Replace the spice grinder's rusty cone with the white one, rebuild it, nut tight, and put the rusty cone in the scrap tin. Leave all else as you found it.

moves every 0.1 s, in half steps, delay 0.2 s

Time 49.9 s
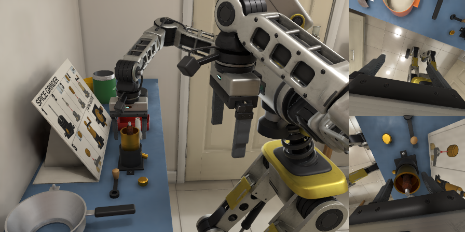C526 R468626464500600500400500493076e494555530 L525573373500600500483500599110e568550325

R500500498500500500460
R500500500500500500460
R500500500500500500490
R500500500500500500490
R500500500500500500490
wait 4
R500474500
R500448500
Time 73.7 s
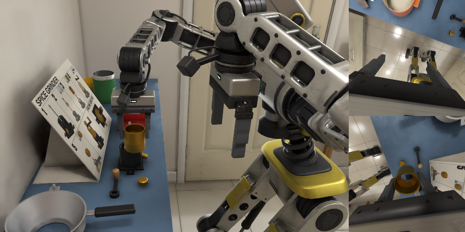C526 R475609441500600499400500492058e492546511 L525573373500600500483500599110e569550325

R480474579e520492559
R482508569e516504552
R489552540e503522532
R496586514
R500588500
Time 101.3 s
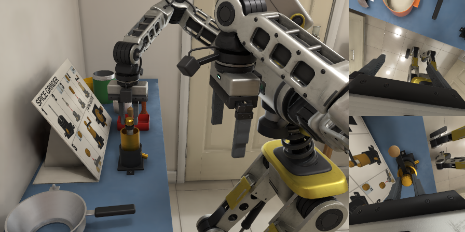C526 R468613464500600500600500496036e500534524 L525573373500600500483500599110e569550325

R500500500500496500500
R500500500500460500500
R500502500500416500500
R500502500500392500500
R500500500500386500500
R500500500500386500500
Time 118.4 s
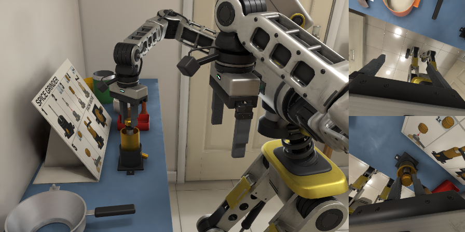C526 R468614464500600500426500567028e496548530 L525573373500600500483500599110e568549325

R500500500500616500500
R502500500500616500500
R502500500500618500500e508478494
R502500500500618500500
R500500500500618500500
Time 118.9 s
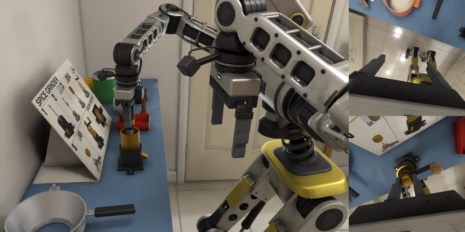C526 R468614464500600500516500599028e497544528 L525573373500600500483500599110e569549325

R500500500500618500500
R500500500500618500500
R500500500500614500500e510472486
R500500500500578500500
R500500500500532500500
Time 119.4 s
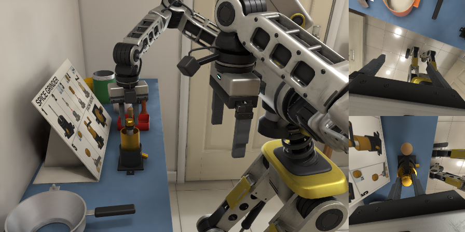C526 R468614464500600500598500519028e499538526 L525573373500600500483500599110e569550325

hold
hold
R500500500500500500510
R500500500500500500509
R500500500500496500500
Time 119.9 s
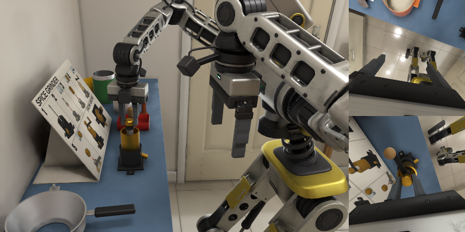C526 R468614464500600500599500484028e500535524 L525573373500600500483500599110e569549325

R500500500500462500500
R500500500500420500500
R500500500500398500500
R500500500500392500500
R500498500500392500500
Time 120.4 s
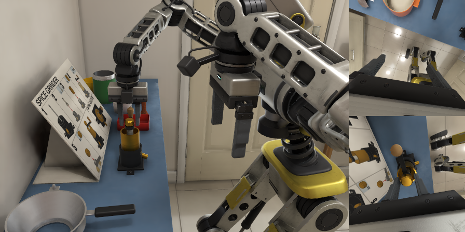C526 R468614464500600500599500514037e499537525 L525573373500600500483500599110e569549325

R500500500500392500500
R500500502500392502500
R500500500500392500500e498512506
R500500500500390500500
R500500500500390500500
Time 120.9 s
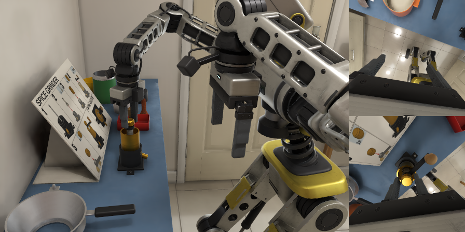C526 R468614464500600500541500591037e497543528 L525573373500600500483500599110e569549325

R500500500500392500500
R500500500500392500500
R500500500500392500500e498508504
R500502500500392500500
R500500500500392500500
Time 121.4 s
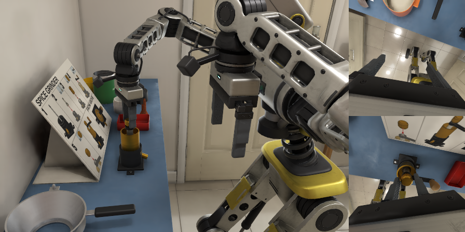C526 R468614464500600500443500582037e496548530 L525573373500600500483500599110e568550325

R500500500500392500500
R500500500500392500500
R500500500500392500500
R500500500500390500500e498508502
R500500500500390500500
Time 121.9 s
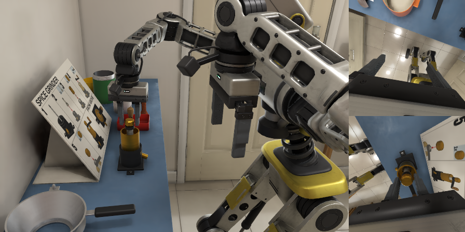C526 R468614464500600500400500495037e495551531 L525573373500600500483500599110e568550325

R500500500500392500500
R500502500500396500463
R500500500500428500500
R500500500500470500500
hold
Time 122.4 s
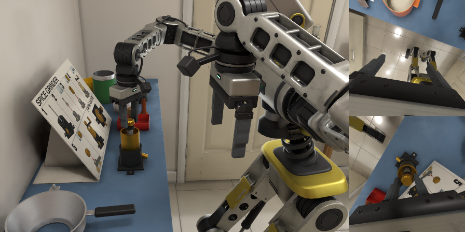C526 R468614464500600499452499412032e494555531 L525573373500600500483500599110e569549325

R502500500502504500500
R502500500502540498500e502488496
R502500500500584498500
R502500500500608498500
R502500500500614500500
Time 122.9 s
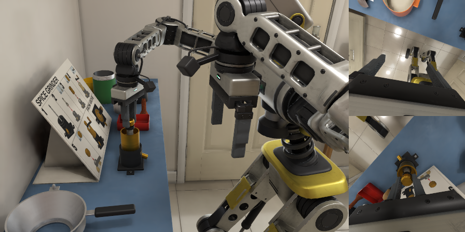C526 R468614464500600500453499412028e494554531 L525573373500600500483500599110e569550325

R502500500500614500500e502484494
R500500500500614498500
R500500500500614500500
R500500500500614500500
R500500500500614500500e504484496
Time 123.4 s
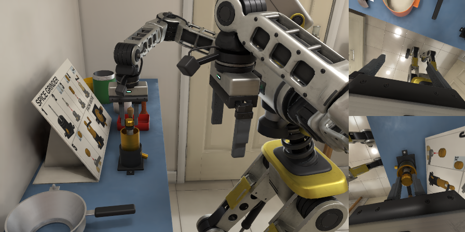C526 R468614464500600500400500497028e495551530 L525573373500600500483500599110e568549325

R500500500500614500500
R500500500500614500500
R500500500500614500500e506482496
R500500500500614500500
R500500500500614500500
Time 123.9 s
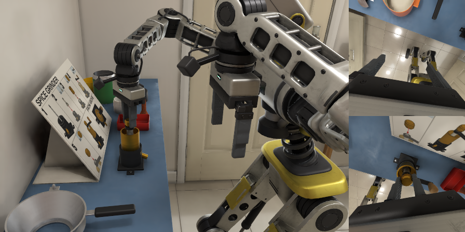C526 R468614464500600500440500580028e496548529 L525573373500600500483500599110e569550325

R500500500500604500500
R500500500500592500500e506482496
R500500500500576500500
R500500500500562500500
R500500502500552500500
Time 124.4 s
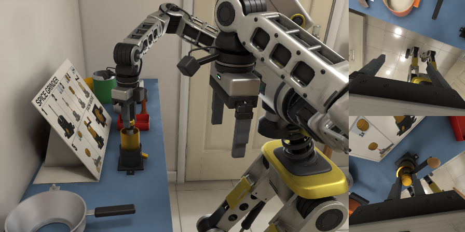C526 R468614464500600500544500590028e497543528 L525573373500600500483500599110e568550325

R500500502500546500500
R500500502500538500500
R500500502500532500500
R500500502500522500500
hold
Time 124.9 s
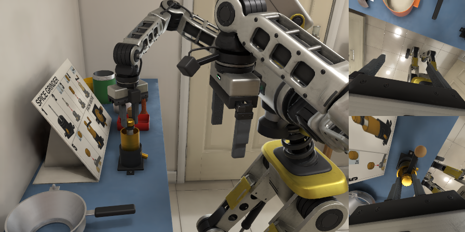C526 R468614464500600500580500560028e498541527 L525573373500600500483500599110e568550325

hold
R500500502500502500516
hold
hold
hold
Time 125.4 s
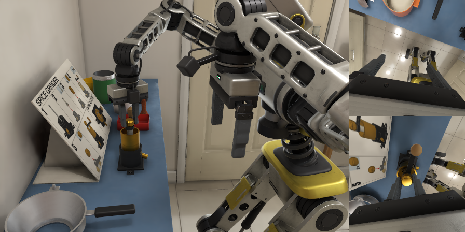C526 R468614464500600500585500553043e498540527 L525573373500600500483500599110e568550325

hold
hold
R500476500
R500452504500494500496
R501438526500468500500
R502442554500438500500e526490549
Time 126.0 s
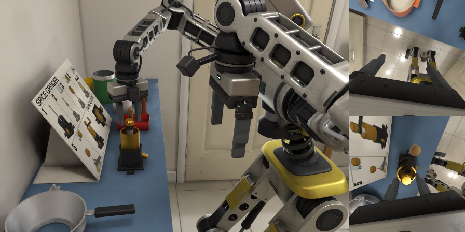C526 R468611464500600500585500553042e498540527 L525573373500600500483500599110e568550325

R502468578500422500500e530506569
R503496594500420500500e532524579
R501516600500420500500e534538581
R503522600500418500500e538540577
R503528598500418500500
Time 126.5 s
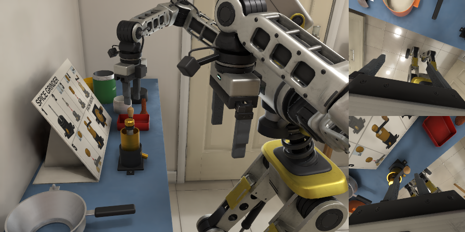C526 R469602480500600500546500589040e506540542 L525573373500600500483500599110e569550325

R503528598502420500500
R503528598502420500500
R503528598500418500500
R503528598500418500500
R501528600502418500500
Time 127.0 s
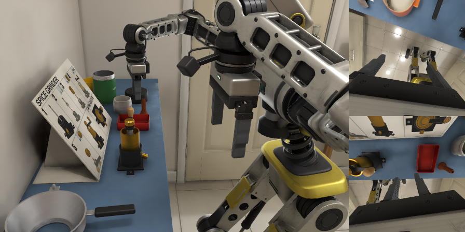C526 R470610510500600499465501594040e517552561 L525573373500600500483500599110e569549325

R501526598502418500500
R503526598500418500500
R503528598500420500500
R503528596500422500500
R502528580500432500500
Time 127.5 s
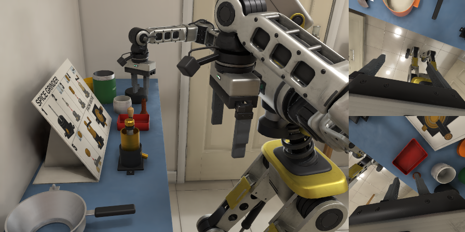C526 R470617537500600499410501543040e531563572 L525573373500600500483500599110e569549325

R502526560502444502500
R501524534502462500500
R498518514500478500500
R498510504
hold
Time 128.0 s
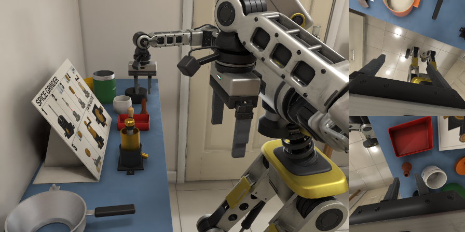C526 R471624553500600500400500494040e539569575 L525573373500600500483500599110e569549325

hold
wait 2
R502520500
R504542500
R504554500
R500552500
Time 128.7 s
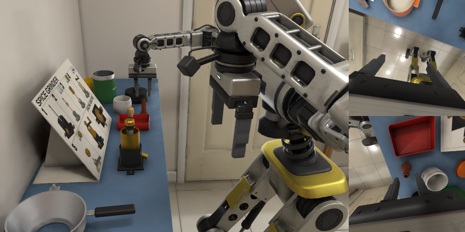C526 R471628553500600500400500492040e539569576 L525573373500600500483500599110e569549325

R500538500
R500522500
hold
R500502500
R500500498500500500460
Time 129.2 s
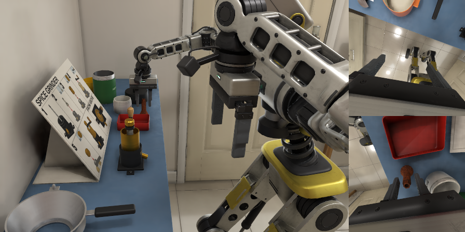C526 R471638553500600500400500492040e539570575 L525573373500600500483500599110e569549325

hold
R500500500
hold
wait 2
R500476500
R498448496
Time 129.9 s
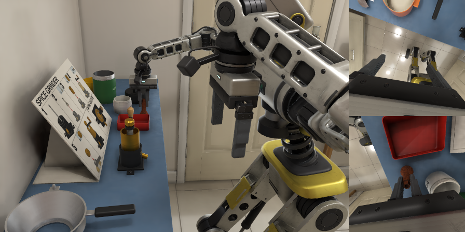C526 R471638553500600499400500492018e539570575 L525573373500600500483500599110e569549325

R493426480
R487422462
R478446435
R471478415e443468474
R472500419e445468472
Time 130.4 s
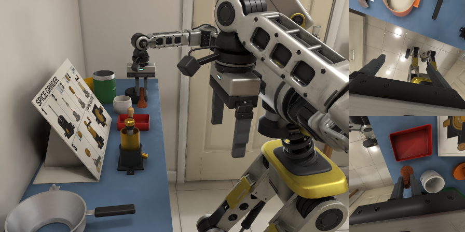C526 R469623547500600499400500492018e537568575 L525573373500600500483500599110e569549325

R476506435
R485508456
R491504474
R498502488
hold
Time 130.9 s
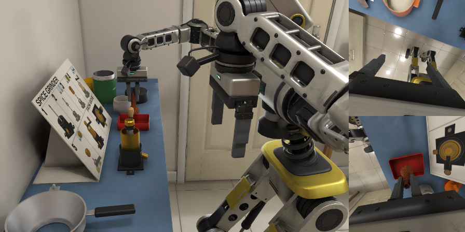C526 R463623531500600500400500492018e524562568 L525573373500600500483500599110e568550325

R500500500
hold
hold
R500522500
R500544498
R500556498
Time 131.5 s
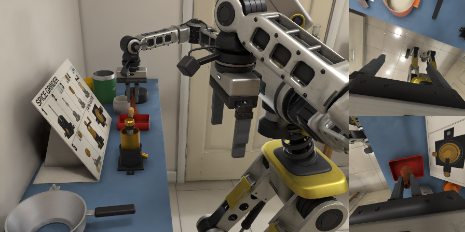C526 R463623529500600499400500492018e524562568 L525573373500600500483500599110e568550325

R500556498
R500542500
R500524500
R500510500
hold
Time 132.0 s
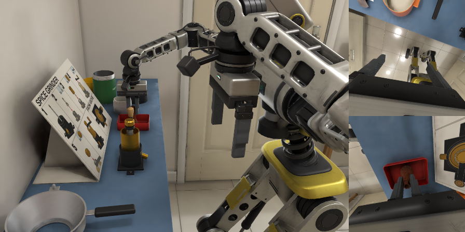C526 R463636529500600499400500492018e522565567 L525573373500600500483500599110e568550325

hold
R500500500500500500522
hold
hold
hold
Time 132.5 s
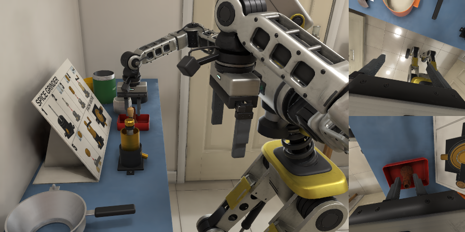C526 R463637529500600500400500492040e522565567 L525573373500600500483500599110e568550325

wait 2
R500476500
R502448500
R508422496
R518410489e514476506
R535408479
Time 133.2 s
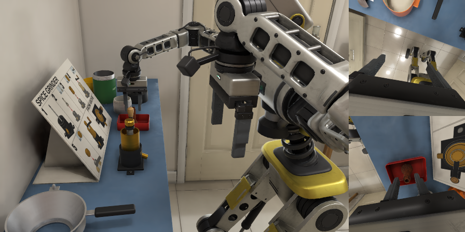C526 R463630528500600499400500492040e523564567 L525573373500600500483500599110e568550325

R549414469
R557422462
R559428462
R551438468
R539454475
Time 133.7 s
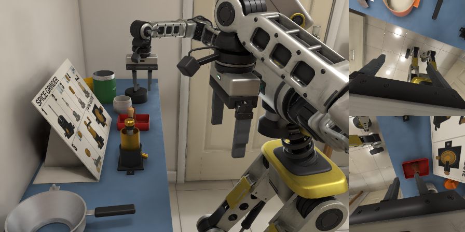C526 R475606521500600500400500492040e527560570 L525573373500600500483500599110e569549325

R522476485
R508492494
hold
hold
hold
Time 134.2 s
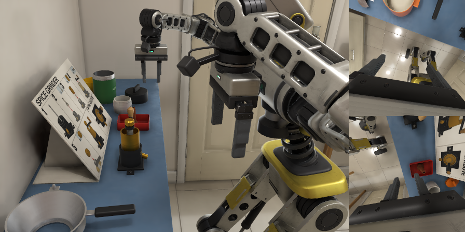C526 R482598517500600500400500492040e529557570 L525573373500600500483500599110e569549325

hold
hold
hold
hold
hold
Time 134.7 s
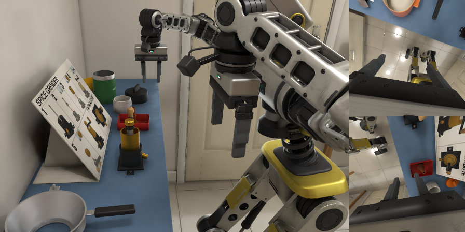C526 R482598517500600500400500492040e529557570 L525573373500600500483500599110e569549325

hold
hold
hold
hold
hold
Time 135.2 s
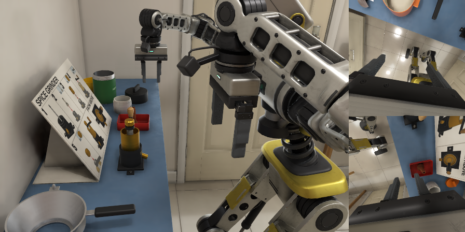C526 R482598517500600500400500492040e529557570 L525573373500600500483500599110e569549325

done
